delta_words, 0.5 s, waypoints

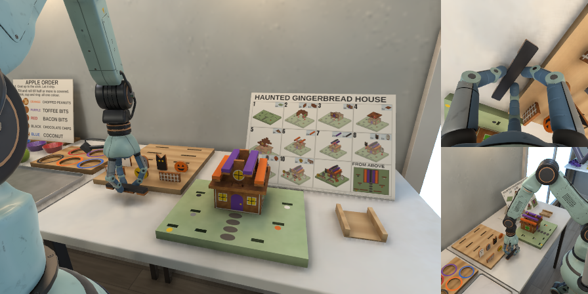R -278 330 606, -2 100 -7, 33 7 94, 28, tips 0 -24 146, 18 11 145, -19 11 145. Base. Camera 373, -1 34 94, 100 2 0

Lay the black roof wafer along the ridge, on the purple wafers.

R right 133 up 74 near 20 cw 34 close 14t500503499i498498499m501499499
